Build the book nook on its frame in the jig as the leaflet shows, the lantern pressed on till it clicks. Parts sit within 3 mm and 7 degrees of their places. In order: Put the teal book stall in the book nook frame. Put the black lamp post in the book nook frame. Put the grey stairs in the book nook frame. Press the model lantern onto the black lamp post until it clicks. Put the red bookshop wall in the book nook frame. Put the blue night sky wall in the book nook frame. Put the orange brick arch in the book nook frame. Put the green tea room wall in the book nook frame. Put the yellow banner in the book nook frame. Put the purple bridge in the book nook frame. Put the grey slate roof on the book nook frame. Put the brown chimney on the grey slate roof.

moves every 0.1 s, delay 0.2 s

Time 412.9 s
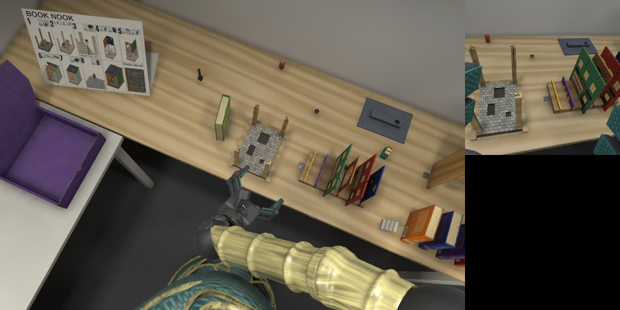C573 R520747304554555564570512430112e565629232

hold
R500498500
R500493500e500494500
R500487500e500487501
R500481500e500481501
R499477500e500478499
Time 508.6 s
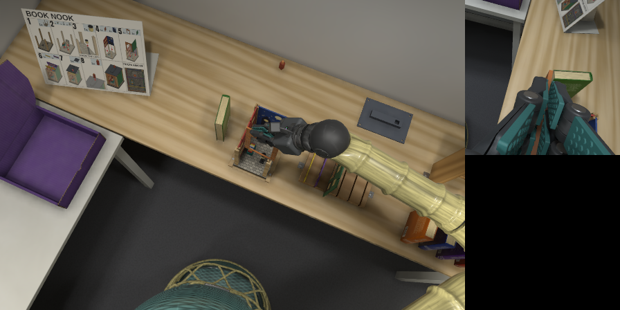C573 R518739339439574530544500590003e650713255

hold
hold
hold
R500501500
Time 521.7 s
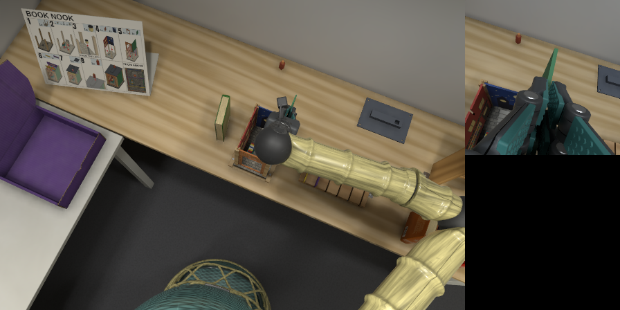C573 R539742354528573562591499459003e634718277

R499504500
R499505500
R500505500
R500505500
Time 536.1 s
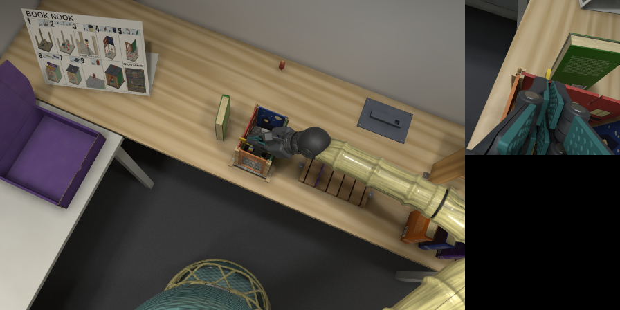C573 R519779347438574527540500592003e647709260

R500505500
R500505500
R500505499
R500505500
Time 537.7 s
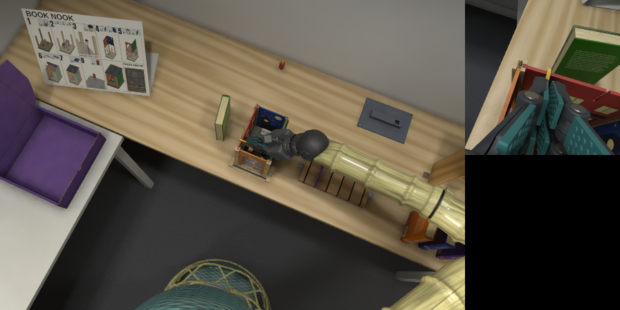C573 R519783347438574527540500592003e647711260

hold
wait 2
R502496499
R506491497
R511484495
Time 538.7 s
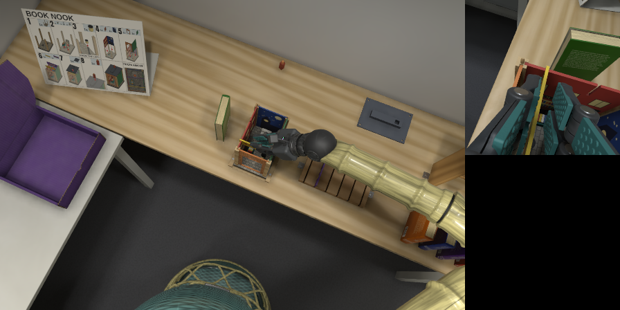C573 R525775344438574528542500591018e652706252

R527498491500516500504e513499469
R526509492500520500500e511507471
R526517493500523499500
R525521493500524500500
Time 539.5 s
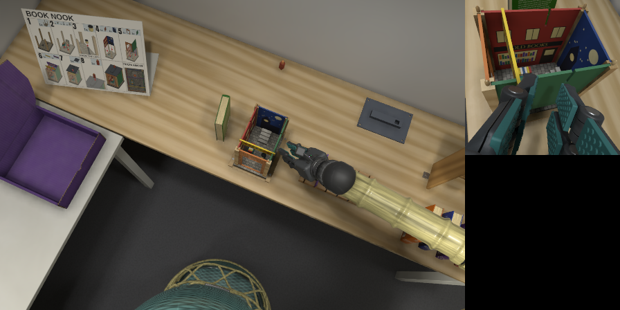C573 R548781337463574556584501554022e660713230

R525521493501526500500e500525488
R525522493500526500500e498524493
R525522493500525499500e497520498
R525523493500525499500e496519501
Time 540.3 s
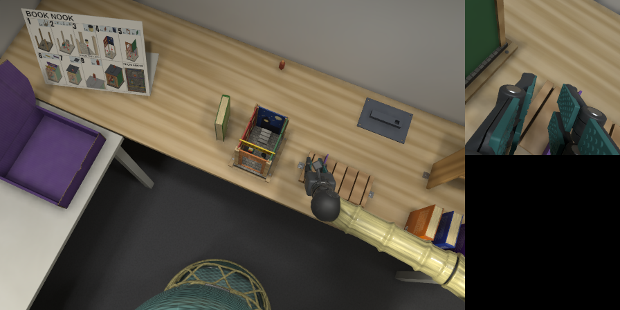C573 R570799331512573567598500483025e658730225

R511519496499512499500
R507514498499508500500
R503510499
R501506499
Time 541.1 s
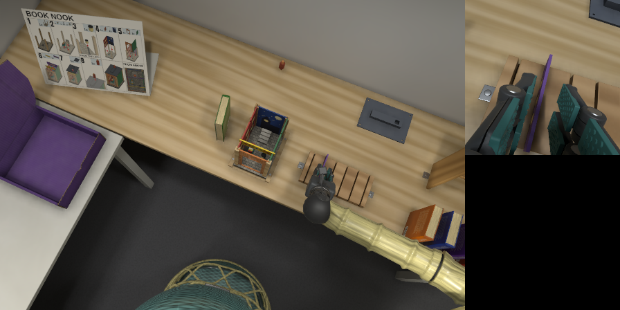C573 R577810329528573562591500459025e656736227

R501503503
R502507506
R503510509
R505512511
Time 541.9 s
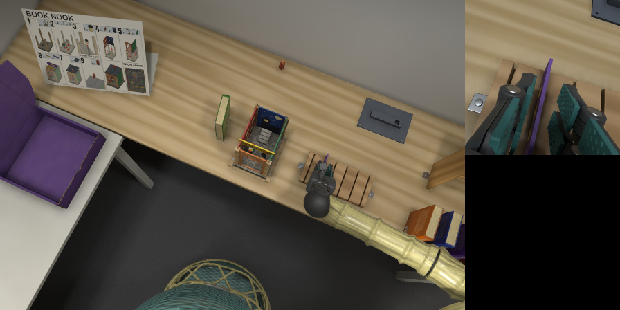C573 R580817334528573562591499459025e655739230

R501504503
R500501501
hold
R500500501500499500490
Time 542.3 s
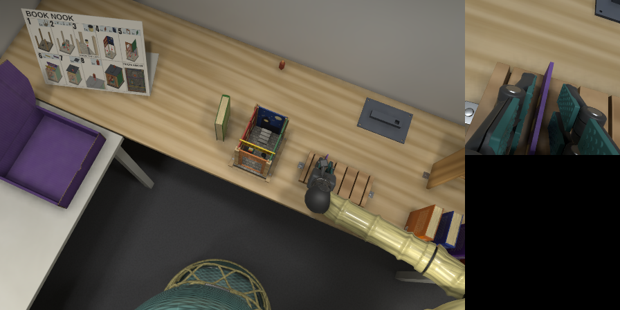C573 R581820337528573562591499459025e654740230

R500500501500499500475
R500500500500500500500
hold
hold
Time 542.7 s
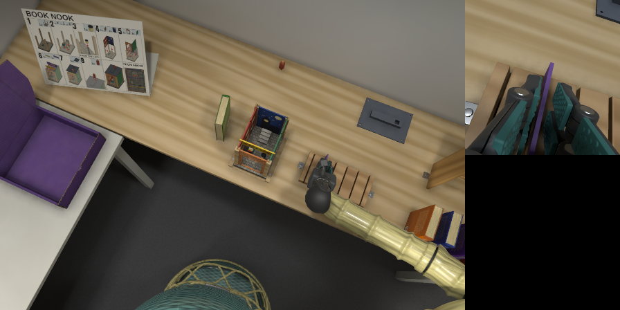C573 R581820337528573562592499460003e654740230

hold
R500498500
R500495500
R499488500
R498483500500499500500
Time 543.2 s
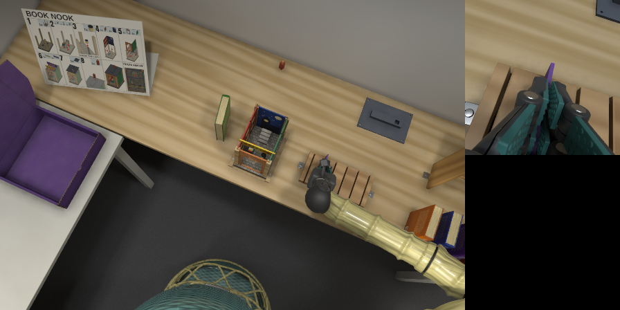C573 R581819337528573562591499459003e654739230

R495476502500496500500
R492471504500492500500
R488467506500487500500
R483465508500483500500
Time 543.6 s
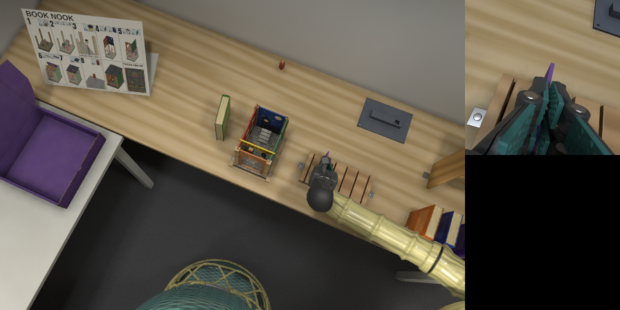C573 R580811338525573563593499463003e655736230

R479464510500479500500e506479496
R476464512500476500500e505480497
R475465512500475500500
R475466512500475500500
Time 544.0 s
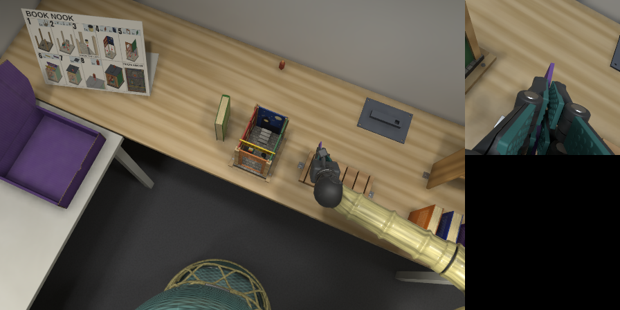C573 R571794342505573568600499494003e658725229

R475466512500474501500
R475466512500474501500
R475465512500474500500e500473510
R474466512500474500500e498476513
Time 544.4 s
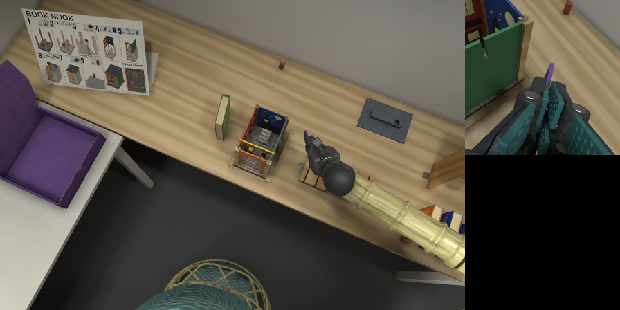C573 R561780347480573565595499531003e659714231

R474466512499474500500e496473518
R474465512499474500500e494475521
R475465512500474500500
R475466513500474501500
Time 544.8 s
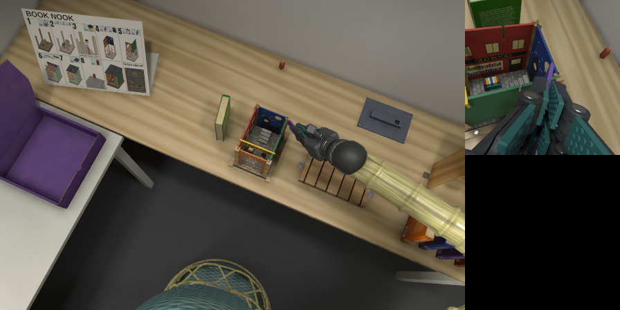C573 R550766352458574552577499564003e658704238

R474476512500477501500
R474485512500480501500
R474501511500484500500
R474514511500489500500
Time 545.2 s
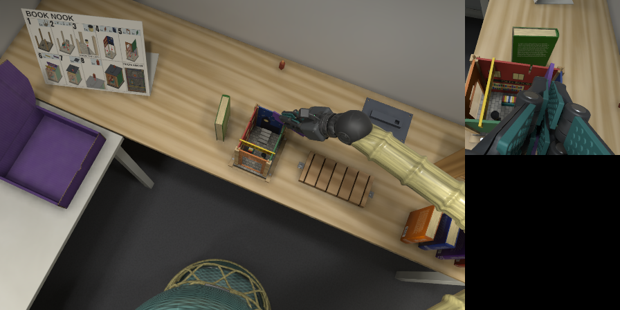C573 R541755357443574537554499584003e655699246

R476527510500494500500
R479533509500497500500e488518521
R484532506e490518515
R489526504
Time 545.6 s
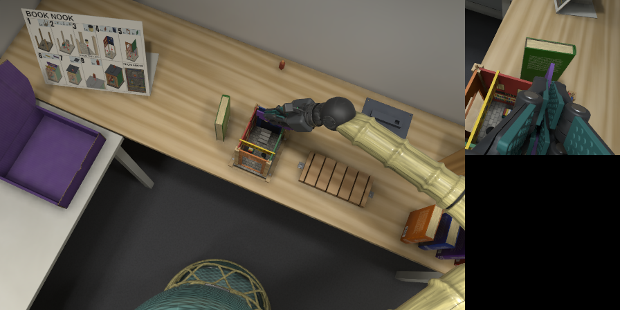C573 R529765362438574527540500592003e647705261

R494516503
R496512500
hold
hold
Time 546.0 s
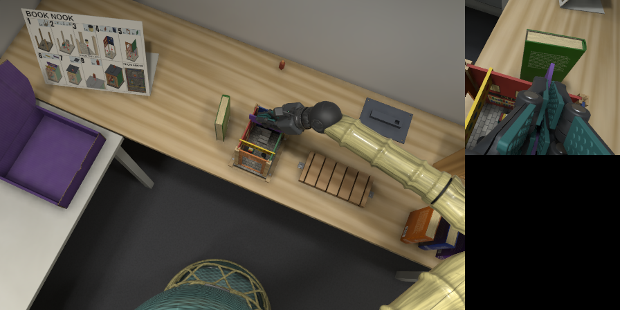C573 R526773363438574527540500592003e645709264

hold
R500501500
R499503501500500501500
R499504501
R499504500
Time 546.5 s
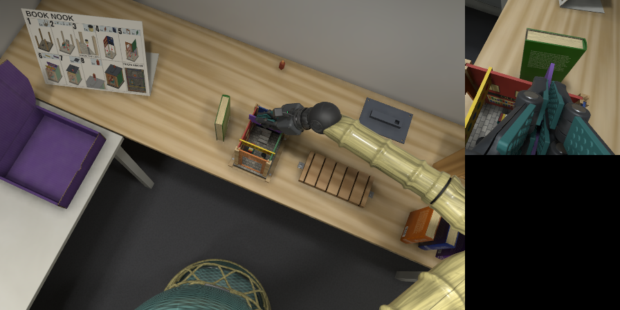C573 R526773363438574527540500592003e645709264

R499505500
R499505500
R500505500
R500505500
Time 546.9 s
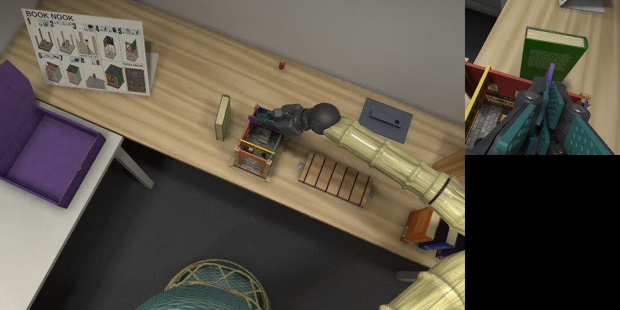C573 R526775364438573527540500592003e645711264

R500505500
R500505500
R499505500
R499505500
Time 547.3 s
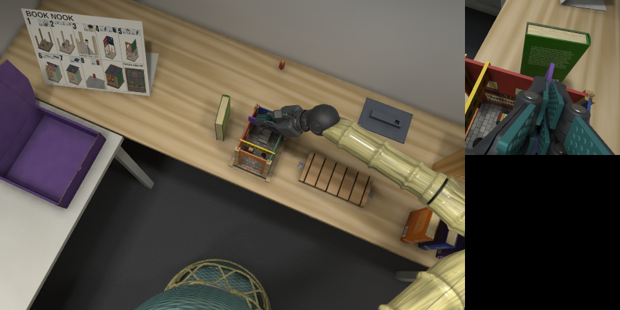C573 R526778363438573527540500592003e645712264

R500505500
R500505500
R500505500
R499505500
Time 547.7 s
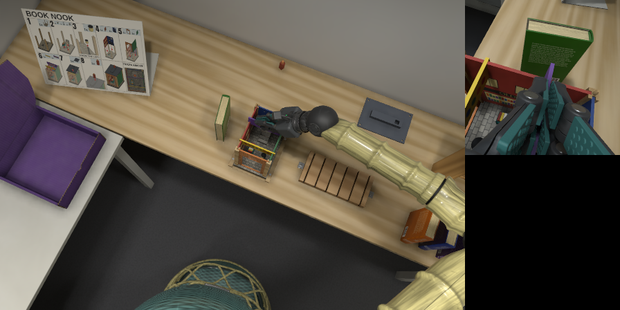C573 R526780363438573527540500592003e644713264

R499505500
R500505500
R500505500
R500505500
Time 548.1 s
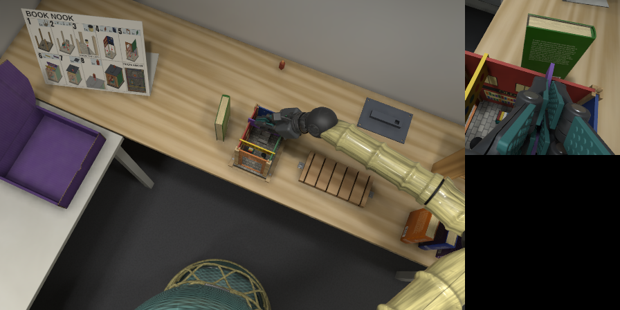C573 R526782364438573527540500592003e644714264

R499505500
R499505500
R499505500
R500505500
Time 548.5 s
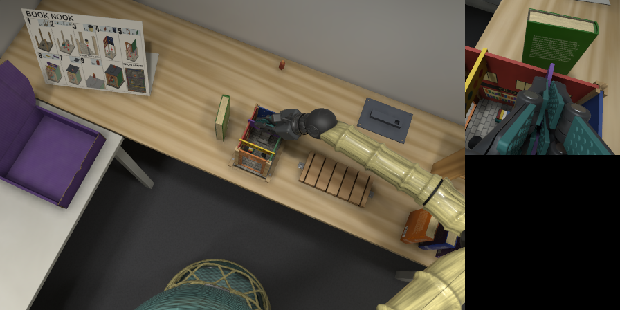C573 R526785363438573527540500592003e644715265

R500503500
R499501500
R499500500
hold
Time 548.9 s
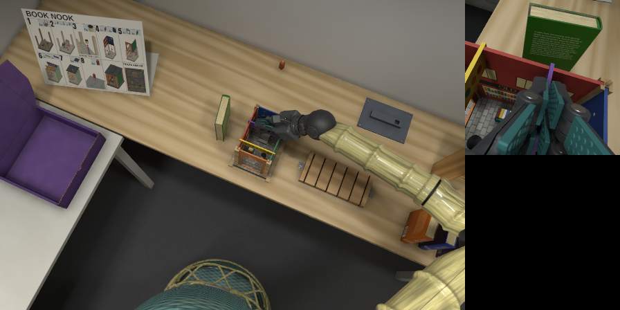C573 R526786363438573527540500592003e644715265

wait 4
R499500500500500500510
R499500500500500500509
hold
R500499500
hold
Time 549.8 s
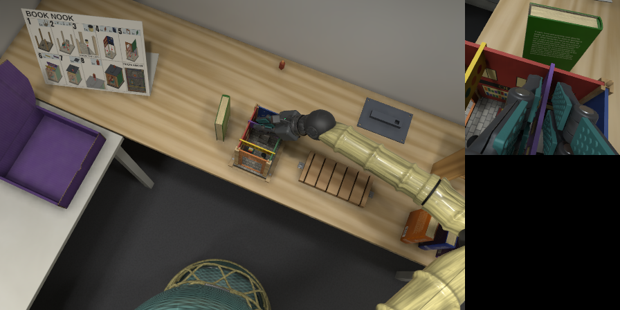C573 R526786363438573527540500592015e644715265

hold
hold
R502495499
R507490497500500500503
R513482495500501500500
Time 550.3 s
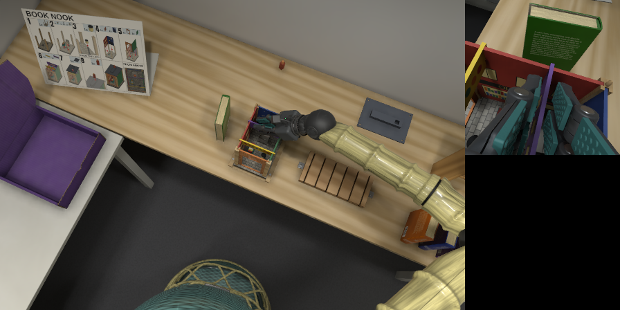C573 R526786363438573527540500592015e644715264

R519477493500502500504
R525476494500505500500
R528480496500509500504
R530487500499515500500
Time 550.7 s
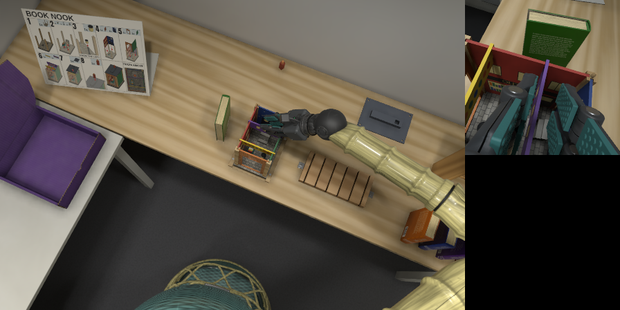C573 R534777361439573530544500590022e649710257

R531496503499519499505
R531504507500523499500e508495483
R530510510500525499504e506502487
R531513511499526500500e504506490
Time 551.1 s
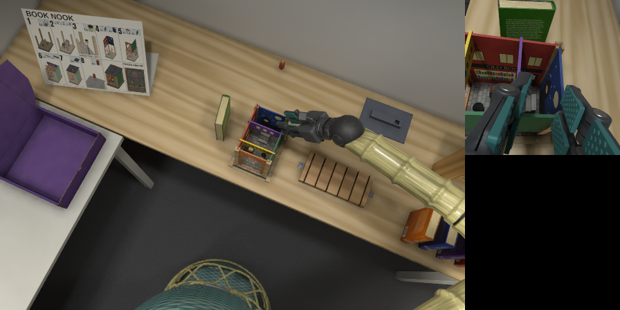C573 R546774361448574543563500578031e653705250

R531512511499527500504e503511491
R531512510500528499500
R530513510500527499505
R531513510500527499500
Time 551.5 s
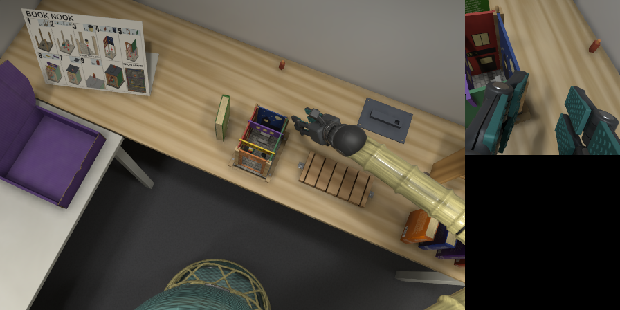C573 R560779366468575558588501548040e655707245

R531513511499527499504
R531514510499527499500
R531513510500528499500e494516509
R531513509500528500500e493517510
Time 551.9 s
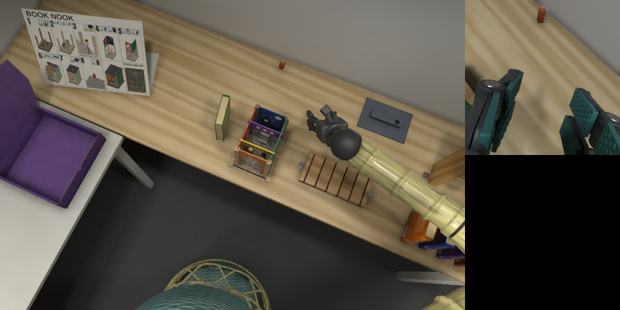C573 R575785371497575566600500505049e654715245

R531513509499527500500e492516512
R530513510499527499500
R530514510499527499503
R530512510499527500500
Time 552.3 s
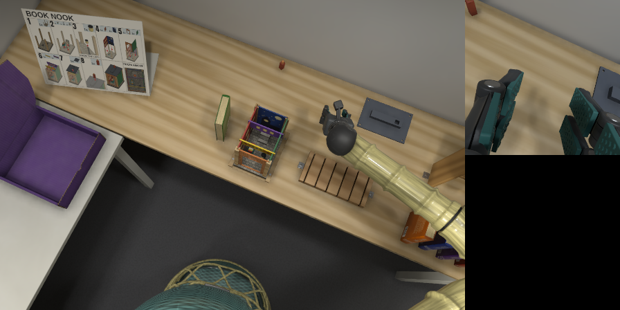C573 R589791374522576561594500465049e651721249

R531512509499527500500
R531513508499527500500
R531514508499528500500
R530513509499528500500
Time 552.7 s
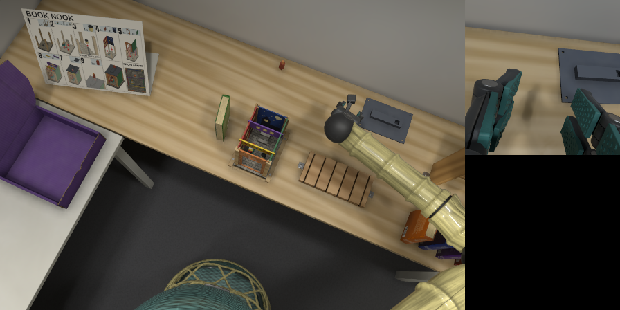C573 R601795378541576550576501436052e648724255

R530513509499527500500e483513522
R530513509499527500500e482514522
R530514508499527500500e481513523
R530512509499527500500e480512523
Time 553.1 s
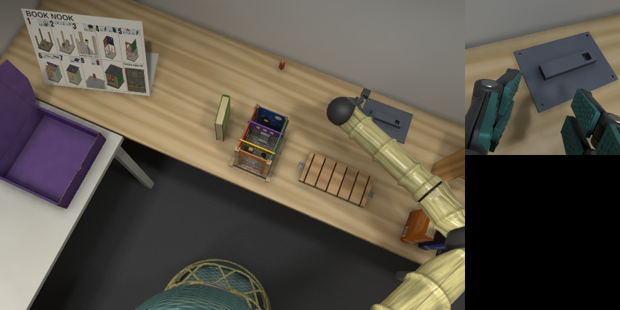C573 R615800381557577529545500411052e642728263

R529512508499527500500
R529512508499527500500
R528513508499526500500
R526515508500525500500
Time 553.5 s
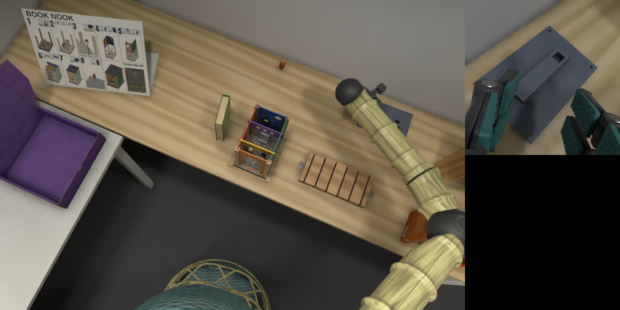C573 R630806385563578500501500400052e632734275

R524517507500523501500
R519516505500518501500
R514514504500513500500
R507512502500508500500
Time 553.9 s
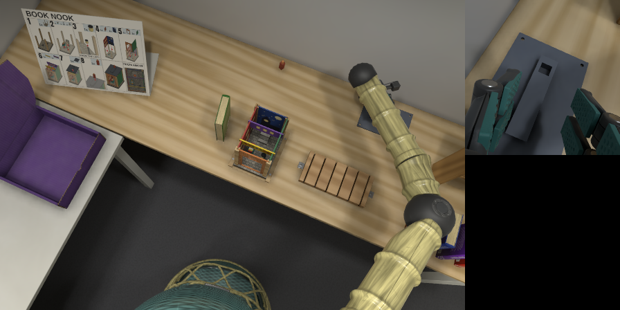C573 R640812388559578481470499405052e624737283

R502510501500504500500
R500506500
hold
hold
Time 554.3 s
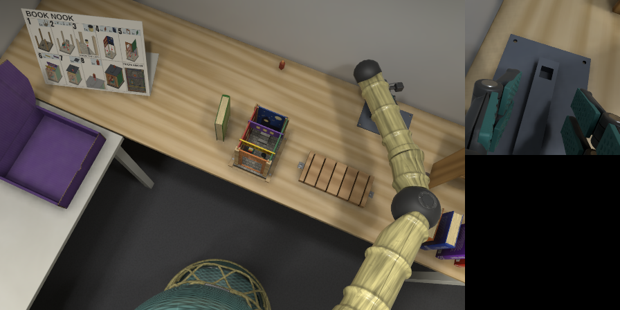C573 R643817389557579475460499408052e617740288

hold
R501502499
R503504498
R506508497
R508511497
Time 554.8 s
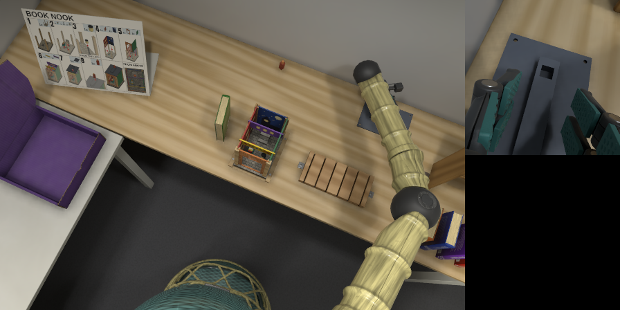C573 R644817389557578475460499408052e617740288

R508512496
R508511496
R507509497
R504506498
